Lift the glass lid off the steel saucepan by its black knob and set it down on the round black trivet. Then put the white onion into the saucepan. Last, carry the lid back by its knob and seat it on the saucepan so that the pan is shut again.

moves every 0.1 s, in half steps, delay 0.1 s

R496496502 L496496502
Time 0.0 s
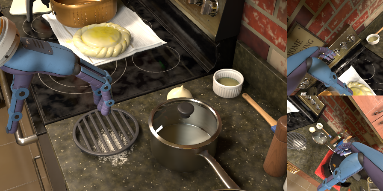C541 R466603361500600500591500541116t515473639i523611642m506611642r489611637e392634280 L492612529500600500409500459116t515527639i523389642m506389642r490388637e376617575

R504502512t500503501i500496500m500496500r500496500
R519512526t500506502i500493500m500493500r500493500
R536526545501502498500t500509502i500491500m500490500r500490500
R550538564500504496500t500510501i500490500m500490500r500490500
R557544572t500508503i500490500m500490500r500490500
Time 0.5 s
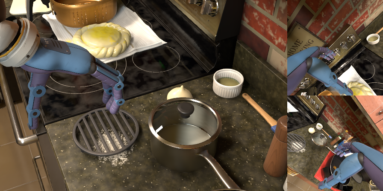C541 R473609369501600500592499540101t515483641i523600642m506600642r490600637e395633283 L492612529500600500409500459116t515527639i523389642m506389642r490388637e376617575

R560546574502502497500t500508501i500490500m500490500r500490500
R561546573502504497500t500511500i500490500m500490500r500490500
R560546574502504497500t500512499i500490500m500490500r500490500 L496496500
R562546575503502495500t500504499i500495500m500495500r500495500
R562546575501502494500t500502497i500495500m500495500r500495500
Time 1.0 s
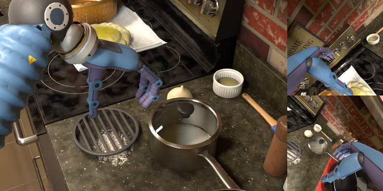C541 R490622389503600501593497537074t515495644i523584642m506584642r490585637e405628291 L492612529500600500409500459116t515527639i523389642m506389642r490388637e376617575

R560546574t500504499
R560544574502504497500t500502500
R562546575503504495500t500505501m500499500e543484545
R563546574i500497500m500498500e544482550
R561544573500502496500t500510502i500493499m500496499e547486554
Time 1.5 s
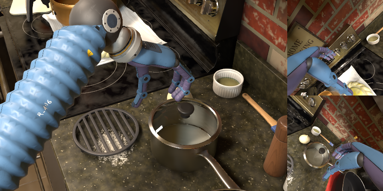C541 R508635409506600502593494535065t515501643i523580642m506581642r490582637e416623303 L492612529500600500409500459116t515527639i523389642m506389642r490388637e376617575

R559546572500504496500t500501500i500499500m500499500e549492558
R550536564i500503500m500502500e541494551
R538528549502502497500
R522514530m500501500
hold
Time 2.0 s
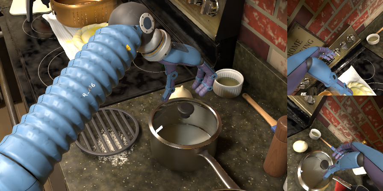C541 R520645423507600502594492533064t515502643i523580642m506581642r490582637e425621314 L492612529500600500409500459116t515527639i523389642m506389642r490388637e376617575

R499496502
hold
hold
hold
hold
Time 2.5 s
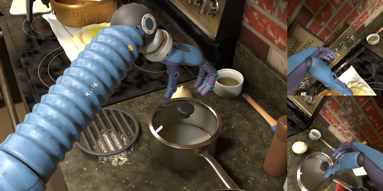C541 R521645423508600503594492533064t515502643i523581642m506581642r490582637e426621314 L492612529500600500409500459116t515527639i523389642m506389642r490388637e376617575

R495492501
hold
R495492501
hold
hold
R497496501
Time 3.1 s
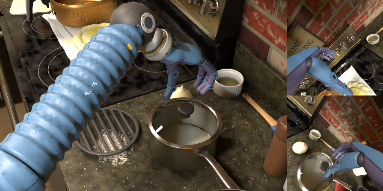C541 R520645423508600503594492533064t515502643i523581642m506581642r490582637e426621314 L492612529500600500409500459116t515527639i523389642m506389642r490388637e376617575

Rt500501500i500499500m500499500r500499500
R498510499t500502500r500497500
R501528498t500509502i500495500m500498500
R504546498t500501500i500498500
R502552497e504518498
R498546499
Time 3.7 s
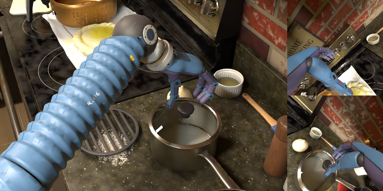C541 R521654423508600503594492533058t515506644i523578642m506579642r490579637e425625313 L492612529500600500409500459116t515527639i523389642m506389642r490388637e376617575

R497532501i500501500
R496518502t500499500
hold
hold
Rt500501500i500499500m500499500r500499500
Rt500505500i500496500m500496500r500495500
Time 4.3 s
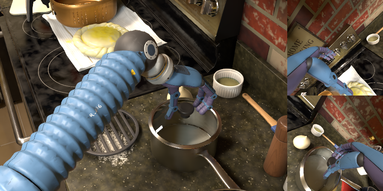C541 R521659423508600503594492533059t515505643i523578642m506579642r490579637e425627312 L492612529500600500409500459116t515527639i523389642m506389642r490388637e376617575

Ri500495500m500495500
Rt500505500i500495500m500495500r500495500
Rt500505500i500495500m500495500r500495500
Rt500505500i500495500m500495500r500495500
Rt499505500i500501500m500495500r500495500
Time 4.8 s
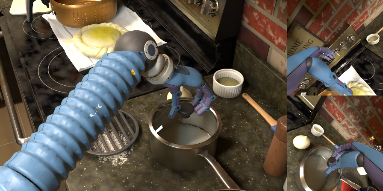C541 R521659423508600503594492533042t515514644i523571642m506571642r490570637e425627312 L492612529500600500409500459116t515527639i523389642m506389642r490388637e376617575

Rt500508501i499496499m500498499
Rt500519501i499489497m500496498r500498500
Rt501530500i499483496m500492497
Rt502529499i499483495m500491497
Rt502528499i498482495m500489497r500499500
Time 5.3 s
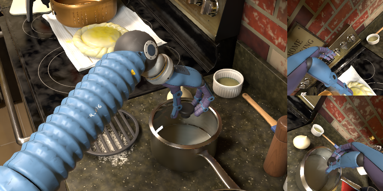C541 R521659423508600503594492533037t515520646i523571642m506571642r490566637e425627312 L492612529500600500409500459116t515527639i523389642m506389642r490388637e376617575

hold
Rr500499500
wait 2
R497484501
R497468501
R493444503
R485426505e503476514
R458426512e495474504
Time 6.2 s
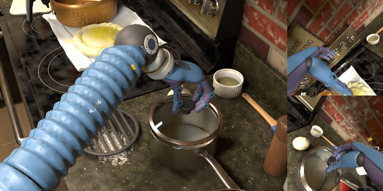C541 R521652423508600503594492533036t514520646i523571642m506572643r490565637e425624313 L492612529499600500409500459116t515527639i523389642m506389642r490388637e376617575

R427440519e488480493
R405464524t504526498i498481494m500488496e487492487
R397484526e488498485
R396496528e489500487
R396496528e489500487
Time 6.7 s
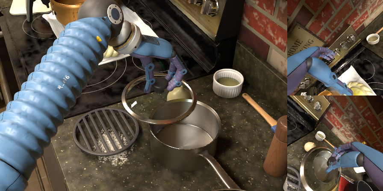C541 R500643428508600503594491533037t516520645i524571642m506571643r490565637e421620309 L492612529499600500409500459116t515527639i523389642m506389642r490388637e376617575

R396506525e492502490
R403520525e493504489
R421546522e498512492
R441574516e501524491
R456590511e504534490
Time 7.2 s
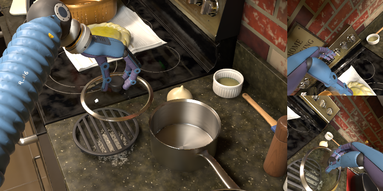C541 R476651434509600503594491533037t516520645i524571642m506571643r490565637e419622306 L492612529500600500409500459116t515527639i523389642m506389642r490388637e376617575

R467590508e504532493
R474570508e505526496
R481550505e504518498
R488522504
hold
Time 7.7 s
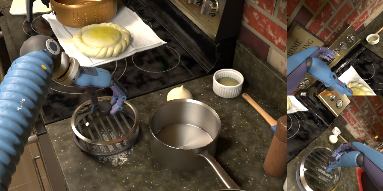C541 R470671436508600503594492533037t516520645i524571642m506571643r490565637e420628305 L492612529500600500409500459116t515527639i523389642m506389642r490388637e376617575

R497496501
hold
hold
R496504500
R496514500
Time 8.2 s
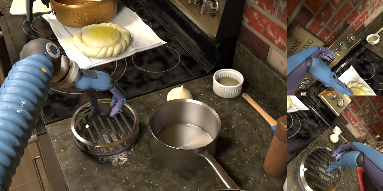C541 R470671436508600503594492533037t516520645i524571642m506571643r490565637e420628304 L492612529500600500409500459116t515527639i523389642m506389642r490388637e376617575

R497520501
R497518501t502520500i498486496m500492497
R497510501t501507500i499495499m500497499
Rt500499500i500501500m500501500
Rr500501500
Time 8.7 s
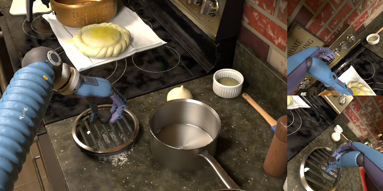C541 R470676435508600503594492533040t516518645i524573643m506572643r490565637e420630304 L492612529500600500409500459116t515527639i523389642m506389642r490388637e376617575

Rm500501500r500502500
Rt500500501i500501500r500502500
Rt500498500i500503500m500503500r500504500
Rt500491499i500507500m500506500r500508500
Rt500485498i500507500m500507500r500511500
Rt500490498i499503499m500503499
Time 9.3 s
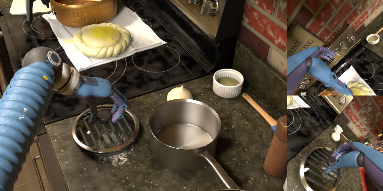C541 R470676435508600503594492533053t516511645i524579643m506578643r490573638e420630304 L492612529500600500409500459116t515527639i523389642m506389642r490388637e376617575

Rm500500499
Rt499500500i500498500m500498500
Rm500499500
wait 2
R497472501t500496499i500504500m500504500r500504500
R501446503t500493499i500507500m500507500r500507500
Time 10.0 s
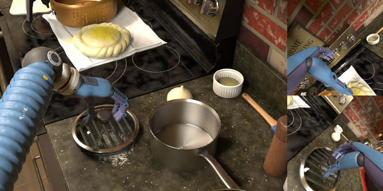C541 R470676435508600503594492533060t515504643i523579642m506579642r490579637e420630304 L492612529500600500409500459116t515527639i523389642m506389642r490388637e376617575

R519426514500502500500t500490498i500510500m500510500r500510500e510466522
R543422526499504502500t500490498i500510500m500510500r500510500
R571446541498504503500t500491501i500510500m500511500r500510500
R589476550498504503500t501496501i500508500m500508500r500508500e546474570
R599494553500506504500t500494500m500505500r500505500e548482574
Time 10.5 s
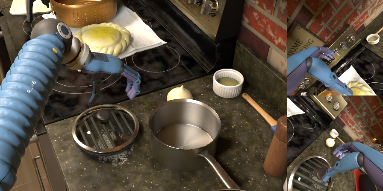C541 R481661442506600502595494531090t515490643i523595642m506595642r490595638e426621316 L492612529500600500409500459116t515527639i523389642m506389642r490388637e376617575

R599496553500506504500t500493498e549484581
R599498553498506503500e548488583
R597498552499506502500e546490586
R594506553499504502500t500501499e542496584
R589518550499504502500t500502500e540504583
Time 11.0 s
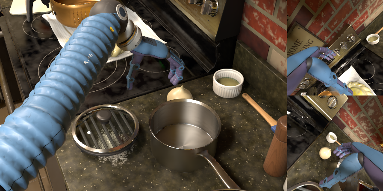C541 R508661456501600500597499526100t515483641i523598642m506598642r490598638e438617337 L492612529500600500409500459116t515527639i523389642m506389642r490388637e376617575

R570528538
R548524525
R522514511
R504502505
hold
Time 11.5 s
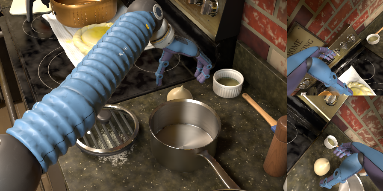C541 R522667463499600500597501525098t515485641i523598642m506598642r490598638e442619346 L492612528499600500409500459116t515527639i523389642m506389642r490388637e376617575

hold
hold
hold
R497512501
R497530501
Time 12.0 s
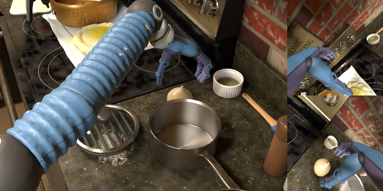C541 R522668463500600500597500525098t515485641i523598642m506598642r490598638e442619346 L492612529500600500409500459116t515527639i523389642m506389642r490388637e376617575

R497550501e509522505
R496558502e509524505
R495560501e510528506
R497556501e508526502
R497538501
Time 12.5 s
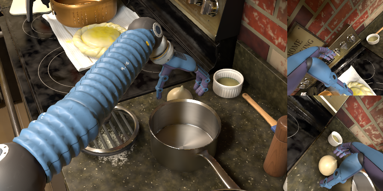C541 R522683463500600500597500525098t515485641i523598642m506598642r490598638e444625345 L492612529499600500409500459116t515527639i523389642m506389642r490388637e376617575

R496526500
R496514500
hold
R499496502
Rt500503500i500497500m500497500r500497500
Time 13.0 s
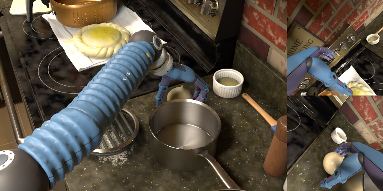C541 R522688463500600500597500525098t515485641i523598642m506598642r490598638e444626345 L492612529500600500409500459116t515527639i523389642m506389642r490388637e376617575

Rt500503502i500495500m500495500r500495500
Rt500504500m500495500r500495500
Rt500502500i500495500m500495500r500495500
Rt500505499i500495500m500495500r500495500
Rt500503499i500495500m500495500r500495500
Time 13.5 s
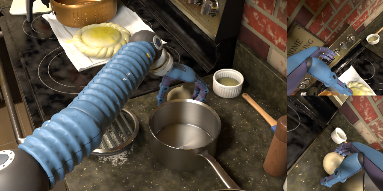C541 R522688463500600500597500525087t515489643i523591642m506591642r490591638e444626345 L492612529500600500409500459116t515527639i523389642m506389642r490388637e376617575

Rt500505498i500495500m500495500r500495500
Rt500500499i500495500m500495500r500495500
Rt500504502i499498500m500499500r500495500
Rt500512504i499494500m500498500r500497500
Rt501520505i499491499m500496499
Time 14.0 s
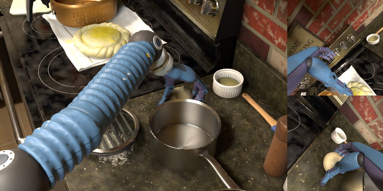C541 R522688463500600500597500525082t515490642i523587642m506587642r490583638e444626345 L492612529500600500409500459116t515527639i523389642m506389642r490388637e376617575

Rt501520505i499489499m500494499
Rt500517503i499487498m500493498
Rm500492498
Rr500499500
Rm500493499
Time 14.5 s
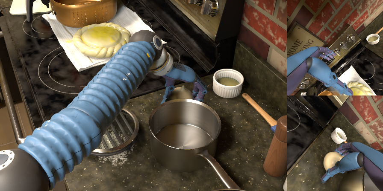C541 R522688463500600500597500525079t514494643i523587642m506587642r490582638e444626345 L492612529500600500409500459116t515527639i523389642m506389642r490388637e376617575

hold
R497494501
R497482501
R497466501
R496440502t501516503r500497499
R496418500e496474510
R497398493e491464504
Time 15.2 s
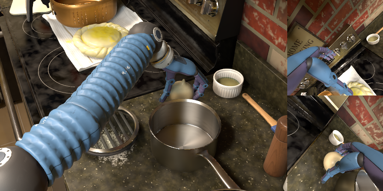C541 R522678463500600500597500525079t515494643i523587642m506587642r490582637e443623345 L492612529500600500409500459116t515527639i523389642m506389642r490388637e376617575

R497392482501500498500r500499500e489468495
R495398459500500496500e482476475
R491420434501500494500e475488452
R493456411502500492500e472512431
R493490397501500491500e467530416
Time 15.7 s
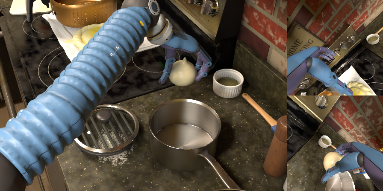C541 R521656450505600501597495525079t515494643i523587642m506588642r490582637e436617334 L492612529500600500409500459116t515527639i523389642m506389642r490388637e376617575

R494522395501500494500e465540415
R493536404500500496500e464540421
R493536428e473534444
R494528452e485526467
R497514477500500500500e493516484 L495496504
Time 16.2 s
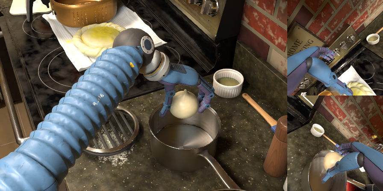C541 R521665427508600502597491525079t515494643i523587642m506588642r490582637e428626315 L492612529500600500409500459116t515527639i523389642m506389642r490388637e376617575

Re501508498
Rt500515503i500487499
hold
hold
R496514500 L497496501
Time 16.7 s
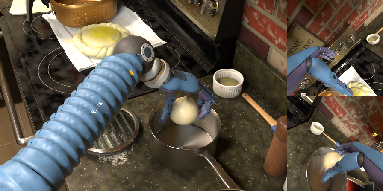C541 R521666426508600502597492525079t515494643i524587642m506588642r490582637e427627315 L492612529500600500409500459116t515527639i523389642m506389642r490388637e376617575

R497536501
R497558501
R497568501e504522498
R496560500 L496496500
R496544502
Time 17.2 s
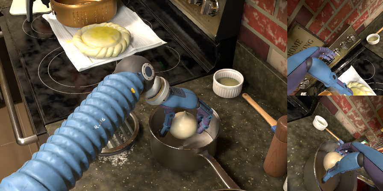C541 R521681426508600502597492525078t514494643i524587642m506588642r490582637e428631313 L492612529499600500409500459116t515527639i523389642m506389642r490388637e376617575

R496530502
R497520501t500510502i499490499m500494499r500499500 L496496502
R497508501t500503501i500497500m500498500
Rt500500501i500501500m500501500r500501500
Rt500499502
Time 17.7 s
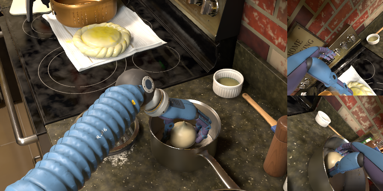C541 R521687426508600502597492525081t514492643i524588642m506588642r489582637e428634313 L492612529500600500409500459116t515527639i523389642m506389642r490388637e376617575

Rt500499500i500501500m500501500r500502500
Rt500499498i500501500m500501500
Rt500498498i500502500m500503500r500503500
Rt500500499i500502500m500502500r500502500
R497496501
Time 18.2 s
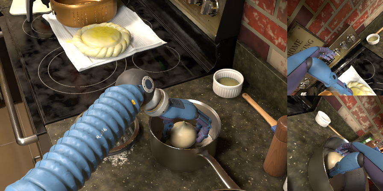C541 R521687426508600502597492525085t514491642i524591642m506591642r489585637e428634313 L492612529500600500409500459116t515527639i523389642m506389642r490388637e376617575

Rt501502500
Rt501503501
Rt500503501
Rt500503500
Rt499497497
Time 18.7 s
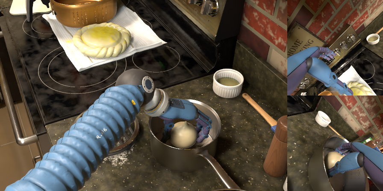C541 R521687426508600502597492525084t515493642i524591642m506591642r489586637e428634313 L492612529500600500409500459116t515527639i523389642m506389642r490388637e376617575

Rt500496496
Rt500500499
Rt500497498i500499500
Rt499499498
Rt499497497
Rt499499499
Rt499496498i500498500
Rt500498498
Rt500497498
Rt500499499
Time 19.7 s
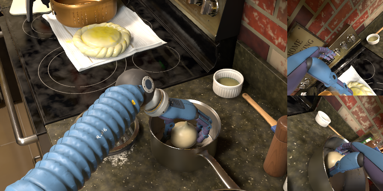C541 R521687426508600502597492525084t515492641i524592642m506592642r489586637e428634313 L492612529500600500409500459116t515527639i523389642m506389642r490388637e376617575

Rt499497498
Rt499499498i499498500
Rt499497498
Rt500499499
Rt500497498i500497500
Rt500499499
Rt500497498r500499500
Rt500499499
Rt499497498
Rt499499498
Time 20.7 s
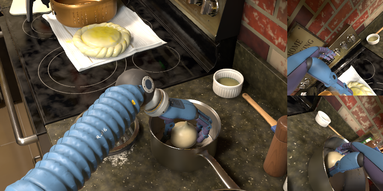C541 R521687426508600502597492525084t514493641i524591642m506592642r489586637e428634313 L492612529500600500409500459116t515527639i523389642m506389642r490388637e376617575

Rt499497498
Rt500499499
Rt500497498
R497486501t500499498
R497466501t500497497
R497438501t500499499e502482508
R495410501t499496498i500497499e501472510
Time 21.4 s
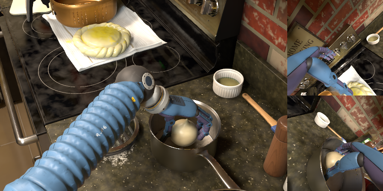C541 R521681426508600502597492525084t515493641i524591642m506592642r489586637e428632313 L492612529499600500409500459116t515527639i523389642m506389642r490388637e376617575

R488394504t499498498e498466508
R474390508t499497498e496466507
R457402509500498500500t500502504i499497500m500499499e493470503
R433420513500496500500t500510503i499494500m500496499r500499500
R412444517500494500500t501504500i500497501m500498500r500498500
